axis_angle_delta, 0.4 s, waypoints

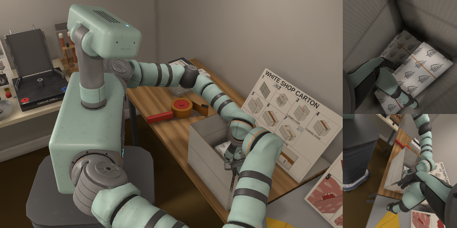R 420 -137 292, 0 -21 -98, 0 98 -21, 53, tips 13 6 104, 18 72 105, 4 72 105. L 511 140 75, 52 25 -81, 74 35 58, 81, tips 13 13 102, 17 -89 104, 3 -92 104. Base. Camera 190 -684 997, 5 77 -64, 100 -7 0

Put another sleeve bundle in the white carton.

right position: 0.0 0.0 0.0; rotation: -0.98 -0.21 -0.06 0.1; gripper: 5.3; thumb: 0.0 0.1 0.0; index: 0.0 0.1 0.0; middle: 0.0 0.0 0.0
left position: 0.2 0.1 0.2; rotation: 0.37 -0.93 0.02 2.4; thumb: 0.0 0.0 0.0; index: 0.0 -0.3 -0.2; middle: 0.0 0.0 0.0
base: 0.0 0.0 0.0
